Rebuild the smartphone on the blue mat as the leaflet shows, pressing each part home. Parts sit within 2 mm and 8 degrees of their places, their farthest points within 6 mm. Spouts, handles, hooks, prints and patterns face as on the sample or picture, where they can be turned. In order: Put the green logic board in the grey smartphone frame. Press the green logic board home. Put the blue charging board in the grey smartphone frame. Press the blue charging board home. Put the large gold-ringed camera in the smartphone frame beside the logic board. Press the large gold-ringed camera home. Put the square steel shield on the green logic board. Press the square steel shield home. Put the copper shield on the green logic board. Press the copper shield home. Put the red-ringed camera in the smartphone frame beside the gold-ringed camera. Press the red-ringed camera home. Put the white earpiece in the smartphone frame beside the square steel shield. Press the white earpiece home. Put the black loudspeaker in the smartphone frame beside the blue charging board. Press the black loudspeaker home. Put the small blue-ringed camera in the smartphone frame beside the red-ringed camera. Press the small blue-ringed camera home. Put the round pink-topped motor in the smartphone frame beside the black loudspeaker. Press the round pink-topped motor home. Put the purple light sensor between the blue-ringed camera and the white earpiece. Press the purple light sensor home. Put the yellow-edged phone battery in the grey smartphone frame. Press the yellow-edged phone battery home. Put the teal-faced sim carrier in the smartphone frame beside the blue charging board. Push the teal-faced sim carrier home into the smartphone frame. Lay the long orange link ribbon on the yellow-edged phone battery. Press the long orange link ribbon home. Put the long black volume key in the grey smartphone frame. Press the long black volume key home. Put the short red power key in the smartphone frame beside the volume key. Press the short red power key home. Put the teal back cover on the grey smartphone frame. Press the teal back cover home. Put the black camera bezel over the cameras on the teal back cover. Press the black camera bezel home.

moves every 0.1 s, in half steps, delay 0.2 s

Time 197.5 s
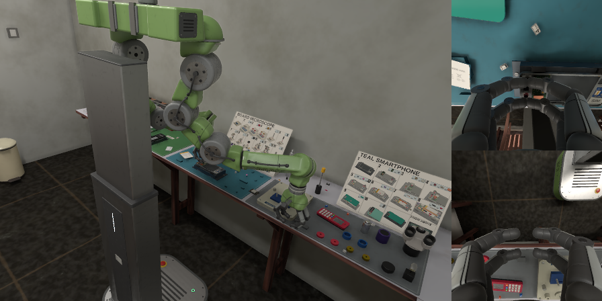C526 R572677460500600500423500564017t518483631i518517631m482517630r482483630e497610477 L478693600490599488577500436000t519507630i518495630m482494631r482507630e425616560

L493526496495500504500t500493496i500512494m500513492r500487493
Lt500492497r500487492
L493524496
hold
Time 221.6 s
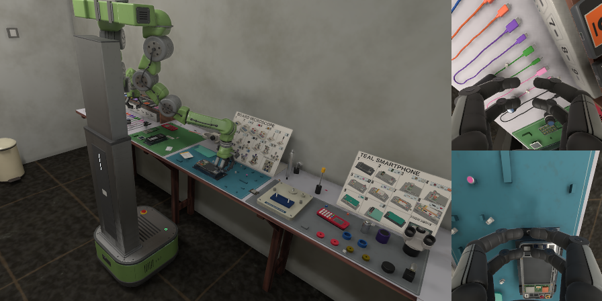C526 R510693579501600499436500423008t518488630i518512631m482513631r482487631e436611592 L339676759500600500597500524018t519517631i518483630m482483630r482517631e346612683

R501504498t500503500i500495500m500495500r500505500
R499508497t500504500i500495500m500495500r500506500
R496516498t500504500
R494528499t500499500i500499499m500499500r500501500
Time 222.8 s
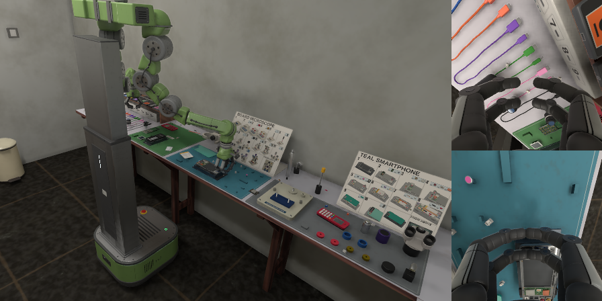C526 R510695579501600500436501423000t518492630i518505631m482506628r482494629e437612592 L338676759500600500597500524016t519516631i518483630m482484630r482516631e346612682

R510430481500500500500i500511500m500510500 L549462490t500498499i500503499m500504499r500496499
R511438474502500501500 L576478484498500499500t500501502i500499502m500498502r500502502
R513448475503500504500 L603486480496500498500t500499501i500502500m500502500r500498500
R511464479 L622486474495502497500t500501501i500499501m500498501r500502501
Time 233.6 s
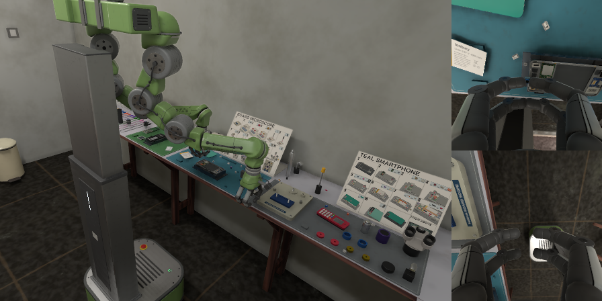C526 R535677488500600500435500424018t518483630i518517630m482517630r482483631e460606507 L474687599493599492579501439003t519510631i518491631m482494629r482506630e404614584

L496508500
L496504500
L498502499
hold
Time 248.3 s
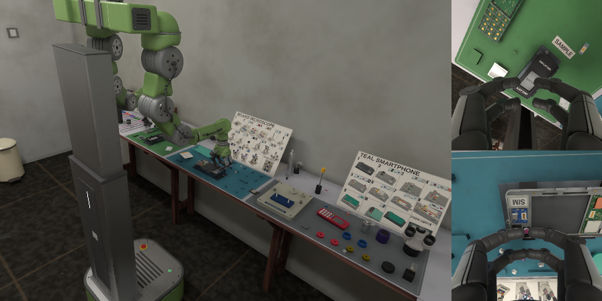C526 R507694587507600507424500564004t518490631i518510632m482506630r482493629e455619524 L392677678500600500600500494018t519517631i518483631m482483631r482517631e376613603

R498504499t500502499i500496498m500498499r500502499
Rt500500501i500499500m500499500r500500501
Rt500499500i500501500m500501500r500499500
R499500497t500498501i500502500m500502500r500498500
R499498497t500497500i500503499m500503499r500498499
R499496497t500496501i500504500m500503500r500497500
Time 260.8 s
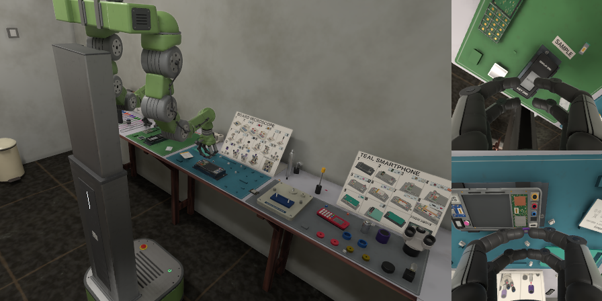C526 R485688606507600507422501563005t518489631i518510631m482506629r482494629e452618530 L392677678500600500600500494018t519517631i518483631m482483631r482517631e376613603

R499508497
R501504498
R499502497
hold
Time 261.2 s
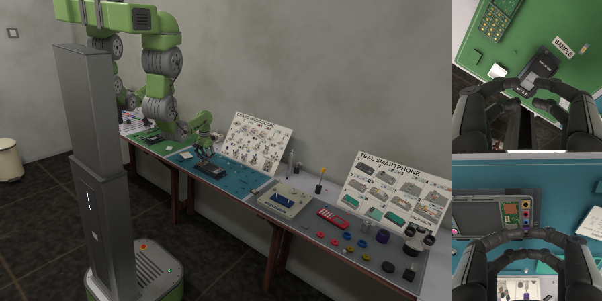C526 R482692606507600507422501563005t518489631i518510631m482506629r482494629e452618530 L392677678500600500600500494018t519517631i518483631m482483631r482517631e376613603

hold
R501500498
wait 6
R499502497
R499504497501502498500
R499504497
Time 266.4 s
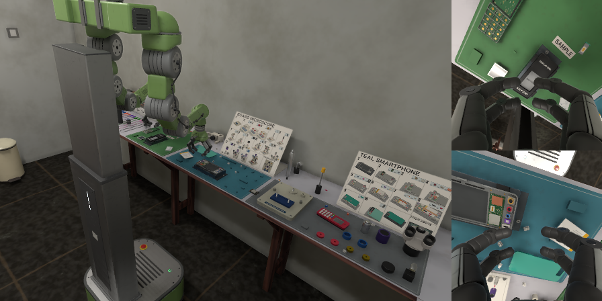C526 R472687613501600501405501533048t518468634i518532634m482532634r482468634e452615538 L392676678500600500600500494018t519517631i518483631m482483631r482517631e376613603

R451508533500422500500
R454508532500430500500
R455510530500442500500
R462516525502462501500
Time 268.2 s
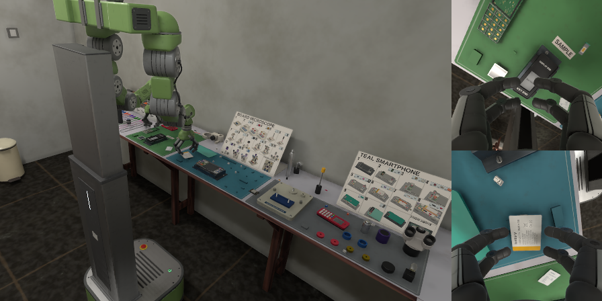C526 R453694627500600500415500447053t518465635i518535635m482535634r482465635e447610552 L392677678500600500600500494018t519517631i518483631m482483631r482517631e376613603

hold
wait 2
R501508498
R502516496
R502520496
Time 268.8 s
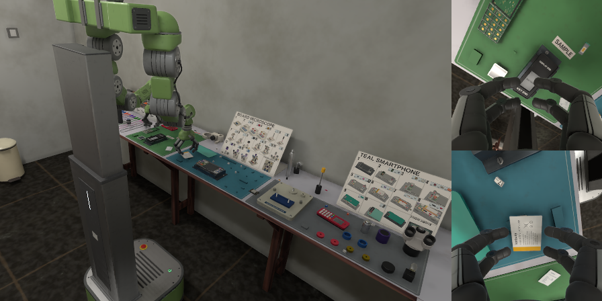C526 R453693626500600500415500447053t518465635i518535635m482535634r482465635e448611552 L392677678500600500600500494018t519517631i518483631m482483631r482517631e376613603

R501520498
R501516498
R500512496
R499504497
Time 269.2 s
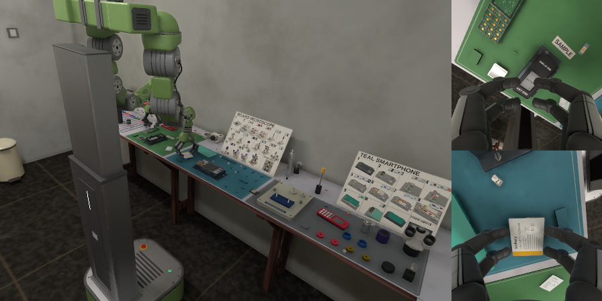C526 R454697627500600500415500447053t518465635i518535635m482535634r482465635e448611553 L392677678500600500600500494018t519517631i518483631m482483631r482517631e376613603

hold
hold
hold
Rt500502497m500497496r500503496
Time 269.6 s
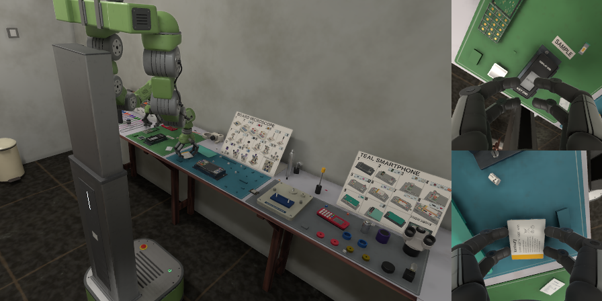C526 R453699626500600500415500447054t518465635i518535635m482535634r482465635e448611553 L392677678500600500600500494018t519517631i518483631m482483631r482517631e376613603

Rt500505496m500495497r500505496
Rt500502498m500495497r500502498
R501500498t500501501i500496499m500497501r500502501
Rt500502501i500492498m500494500r500505501
Rr500506500
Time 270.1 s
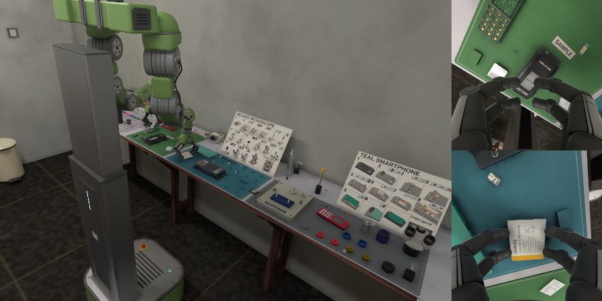C526 R453699626500600500415500447052t518467632i518535635m482534632r482467632e448611553 L392677678500600500600500494018t519517631i518483631m482483631r482517631e376613603

Rt500503500i500494499
hold
hold
R499498497
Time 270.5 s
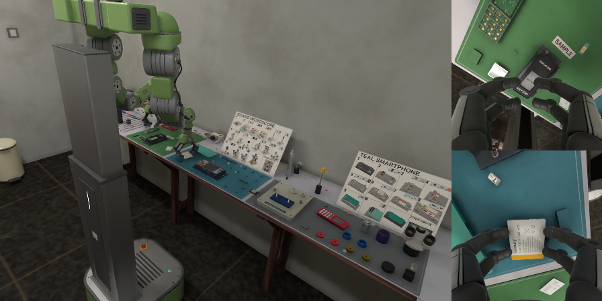C526 R453699626500600500415500447050t519467633i518533634m482533633r482467633e448611553 L392677678500600500600500494018t519517631i518483631m482483631r482517631e376613603

R500492496m500494498
R502482496500498500500
R504472497t500504499i500495499m500494498r500505499
R506462494i500494499m500493498r500507499
R511458483500496500500t500505498i500493498m500492497r500508498
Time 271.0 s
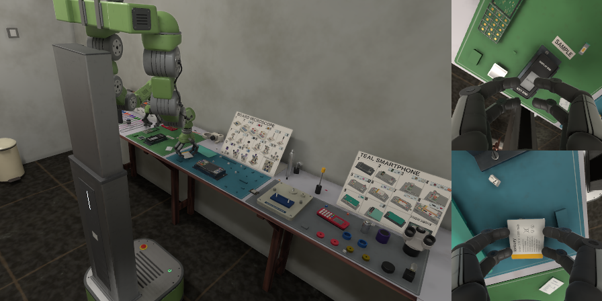C526 R454698626500600500415500447049t519467634i518532634m482532633r482468633e448611553 L392677678500600500600500494018t519517631i518483631m482483631r482517631e376613603

R528460469500492500500t500506498i500492498m500491497r500509498
R543470453500488500500t500507498i500491498m500490497r500510497
R566480431500484500500i500490498m500489497r500511497
R581486416500480500500t500508497i500490497m500489496
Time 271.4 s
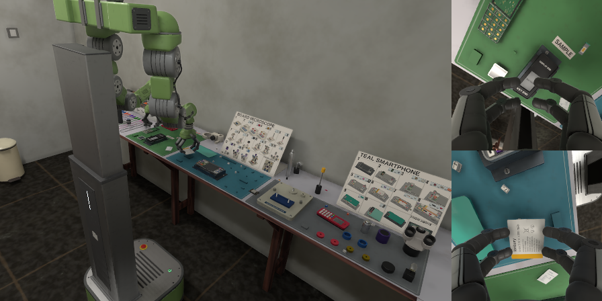C526 R456690624500600500417500444049t519467634i518532634m482532633r482468634e448611548 L392677678500600500600500494018t519517631i518483631m482483631r482517631e376613603

R591492406500476500500m500488496
R594494405498476499500
R590496407498478499500
R581498416498482499500e505492457
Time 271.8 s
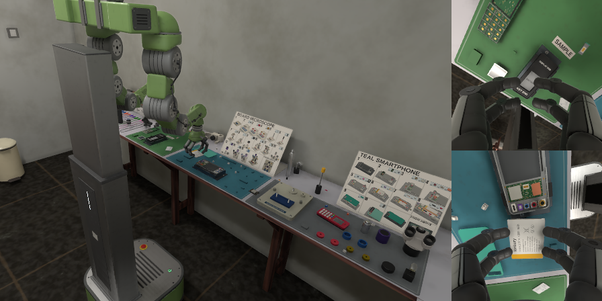C526 R472686608500600501425500433049t519467634i518532634m482532633r482468634e451613534 L392677678500600500600500494018t519517631i518483631m482483631r482517631e376613603

R566500431498486499500
R550504449499490497500
R530518469
R515530481500498500500
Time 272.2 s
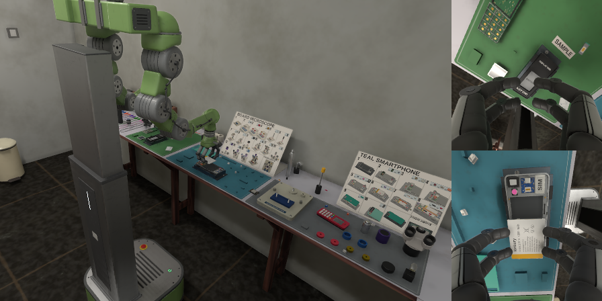C526 R488686591499600500435500424049t519467634i518532634m482532633r482468634e452613524 L392677678500600500600500494018t519517631i518483631m482483631r482517631e376613603

R507526490
R502516496
R499508497
R498504499
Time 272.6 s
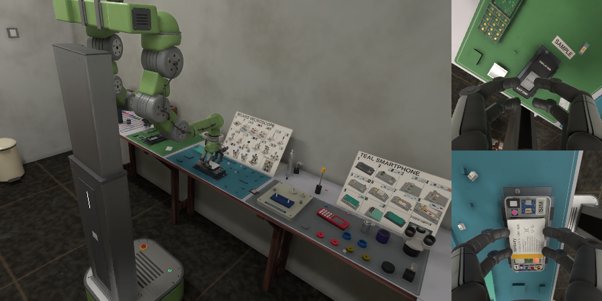C526 R493691587499600500437500423049t519467634i518532634m482532633r482468634e452614523 L392677678500600500600500494018t519517631i518483631m482483631r482517631e376613603

R501502498
hold
hold
hold
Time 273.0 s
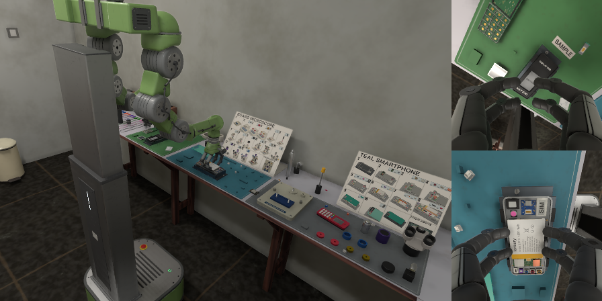C526 R493692587500600500437500423049t519467634i518532634m482532633r482468634e452614523 L392677678500600500600500494018t519517631i518483631m482483631r482517631e376613603

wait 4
R496502498
R496504500498502499500
R498506499
R498504499
R498504499
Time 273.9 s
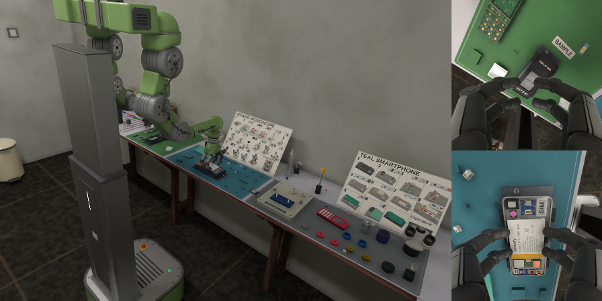C526 R493693587500600500436500423049t519467634i518532634m482532633r482468634e452614523 L392677678500600500600500494018t519517631i518483631m482483631r482517631e376613603

hold
R499504497
R500502496
hold
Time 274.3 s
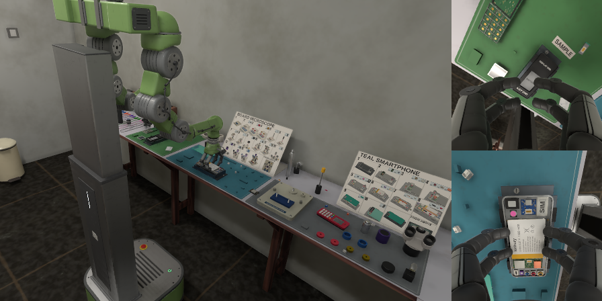C526 R493693587500600500436500423049t519468634i518533634m482533633r482468633e452615523 L392677678500600500600500494018t519517631i518483631m482483631r482517631e376613603

R499502497
hold
hold
R499504497t500504499i500495499m500494498r500505499
Rt500501500i500499500m500500501r500501500
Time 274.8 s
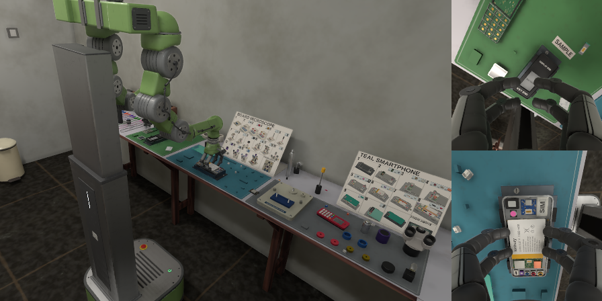C526 R493693587501600500436500423049t519468634i518533634m482533633r482468633e452615523 L392677678500600500600500494018t519517631i518483631m482483631r482517631e376613603

Rt500499501i500501502m500501502r500499502
R499502497t500499502i500501503m500502503r500498503
R497496496m500501502
R497492496i500501502
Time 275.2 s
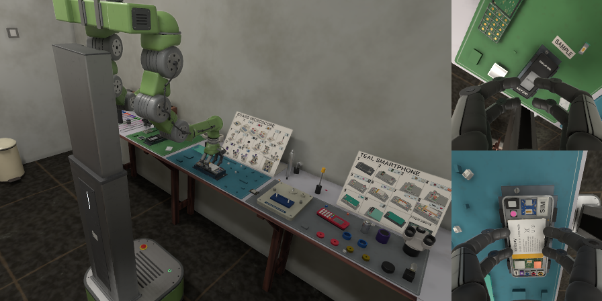C526 R493693587501600500436500423049t519468633i518533634m482533634r482469633e452615523 L392677678500600500600500494018t519517631i518483631m482483631r482517631e376613603

R499492497t500499500i500502501
Rt500499500r500499500
Rt500498501i500501499m500501500r500499500
Rt500498501i500501499r500498500
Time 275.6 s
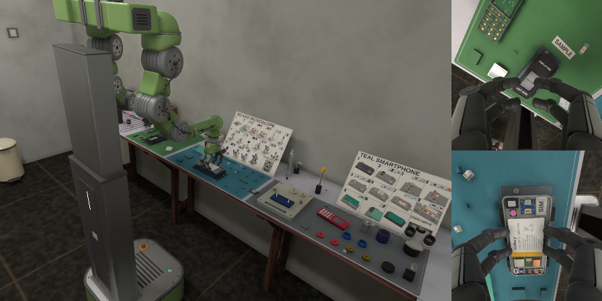C526 R493692587500600499436500423051t519467635i518534637m482534636r482467636e452614523 L392677678500600500600500494018t519517631i518483631m482483631r482517631e376613603

hold
Rm500501500
hold
R498500499i500501500r500499500
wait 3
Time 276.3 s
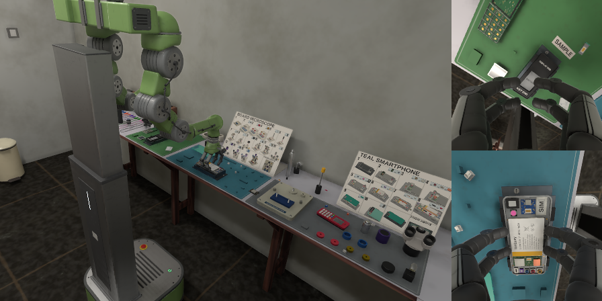C526 R493692587500600499436500423054t519465636i518535636m482535636r482465636e452614523 L392677678500600500600500494018t519517631i518483631m482483631r482517631e376613603

R498500499t500505495i500496495m500496495r500504495
R498502499
R498504499t500504495i500496495m500496495r500504495
Ri500496498m500496498r500504498
R499502497
R499504497
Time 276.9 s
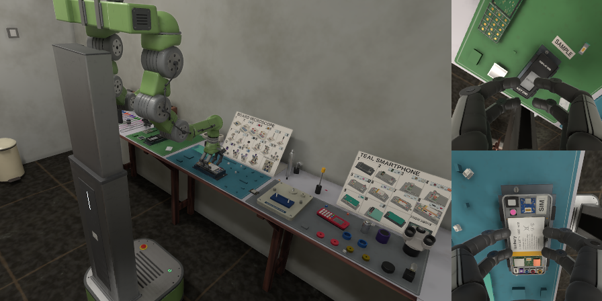C526 R492693587500600499436500423046t519469631i518531631m482531631r482469631e452614523 L392677678500600500600500494018t519517631i518483631m482483631r482517631e376613603

R499506497t500502500
R499506497t500498502i500499500m500499500r500501500
R499510497t500502500
R499516497
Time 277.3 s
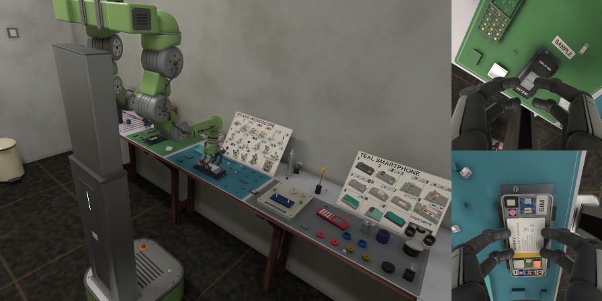C526 R492694587500600500436500423043t519470630i518529631m482528631r482471631e452615523 L392677678500600500600500494018t519517631i518483631m482483631r482517631e376613603

R498526495t500502500
R497534494500500500500
R496534491m500500501
R496530491t500501501i500498501m500498501r500502501
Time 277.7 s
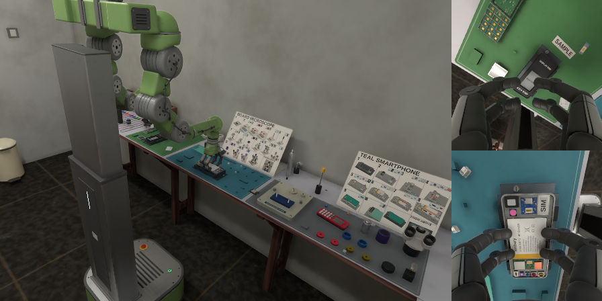C526 R492695588501600500436501423041t519472629i518529630m482528630r482473630e453615524 L392676678500600500600500494018t519517631i518483631m482483631r482517631e376613603

R498508495t500503500i500495500m500495500r500505499
R499488497t500504500i500493500m500493500r500508499
R501484498t500502500i500496500m500496500r500504500
R501486498t500497501i500503502m500504502r500496502
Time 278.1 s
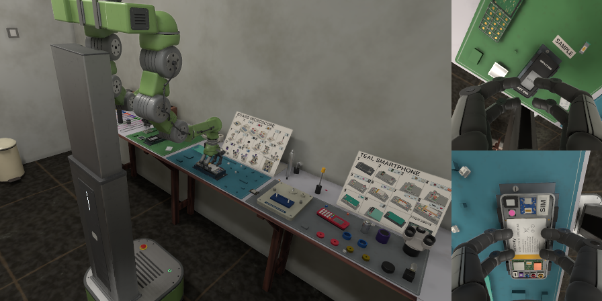C526 R492695587501600501436501423038t519473629i518527629m482527629r482474629e452615523 L392677678500600500600500494018t519517631i518483631m482483631r482517631e376613603

hold
hold
hold
hold
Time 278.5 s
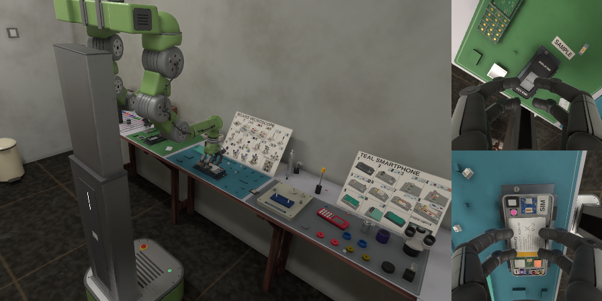C526 R492693588500600500436500423037t519473630i518526630m482526630r482475630e452615523 L392677678500600500600500494018t519517631i518483631m482483631r482517631e376613603

R499484502t500504500i500499500m500499500r500501500 L485490499
R499468506500498500500t500510500i500493500m500493500r500507500 L468484497500498500500
R493454521500492500500t500513500i500488500m500488500r500512500 L442476494500492500500
R487452536500484500500i500488500m500488500r500511500 L423474491500482500500
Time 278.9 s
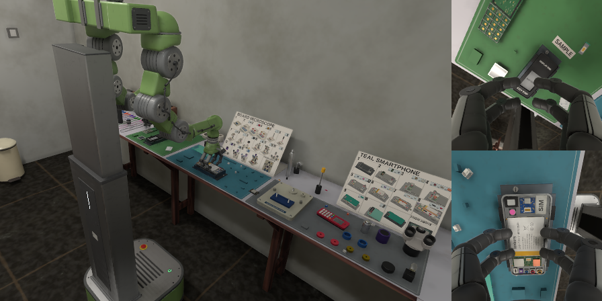C526 R492692587500600500436500423039t519472630i518528631m482528631r482473631e452614523 L391676678500600500600500494018t519517631i518483631m482483631r482517631e375613603

R482458551500480500500t500498500i500498499m500498499r500502499 L411470493500470500500
R482468556500478500500t500494500i500499500m500499500r500501500 L408472494500462500500
R484478551500484500500t500498500i500498500m500498500r500502500 L419474495500466500500
R488486539500492500500t500503500 L433478494499476502500
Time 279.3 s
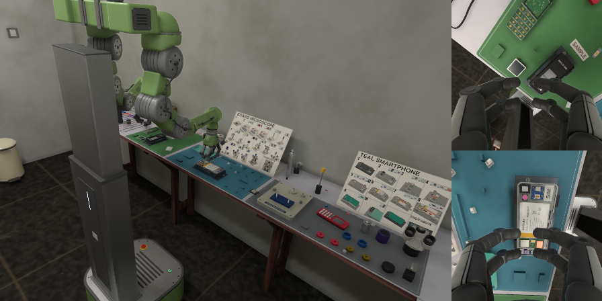C526 R490683595501600500443500418017t519484630i518517630m482517630r482483630e453612527 L377671677500600500600500506018t519517631i518483631m482483631r482517631e371612600

R494494520t500506500 L453484495
Rt500503499i500496498m500496498r500504498 L469488495
R500498496502500501500t500501500i500499500m500499500r500501500 L482492495
R500498496t500501500i500497499m500497499r500503499
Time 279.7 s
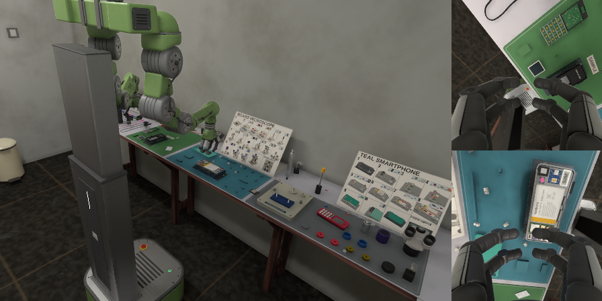C526 R487680603501600499450500414017t519483630i518515630m482516630r482485630e455610533 L363667677500600500597500524018t519517631i518483631m482483631r482517631e368611600

Rt500503499i500494498m500494498r500506498
Rt500501501i500501501m500501501r500499501
Rt500500501
B503504500
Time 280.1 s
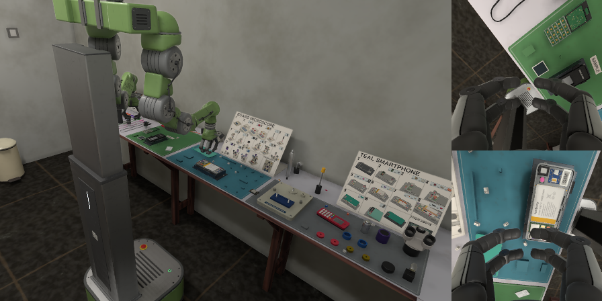C526 R487680603500600500450500414011t519485630i518512629m482512629r482488629e455610533 L360666676500600500597500523018t519517631i518483631m482483631r482517631e367611600

B507511500
B513520500
B518528501
B523536501
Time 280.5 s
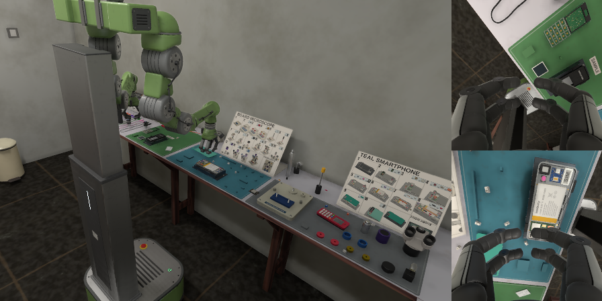C526 R487680604500600500450500414013t519485631i518514631m482514631r482486631e454610535 L360665678500600500597500523018t519517631i518483631m482483631r482517631e367611602

B527543501
B530549501
B534553501
B536557501
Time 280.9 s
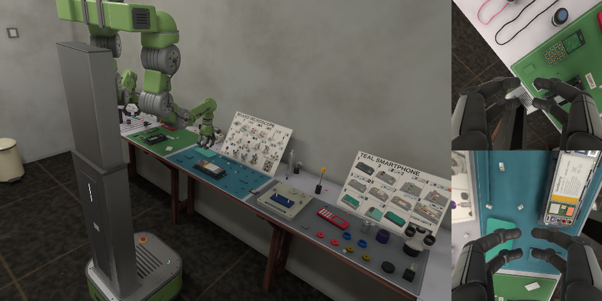C526 R482680621500600500450500414013t519485631i518515631m482515631r482486631e450610551 L355666694500600500597500524018t519517631i518483631m482483631r482517631e362611618

B538560501
B539562501
B540562501
B539561502
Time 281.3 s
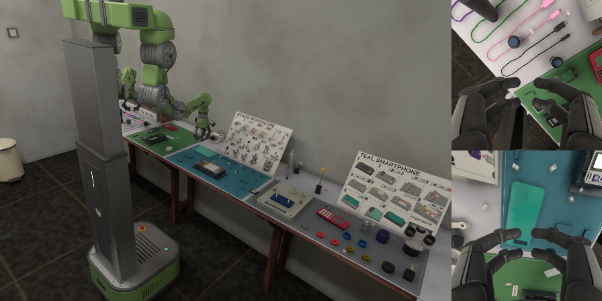C526 R474680647500600500450500413013t519485631i518515631m482515631r482486631e441610577 L346666720500600500597500524018t519517631i518483631m482483631r482517631e353611643

B537559502
B535556501
B533552501
B530546501
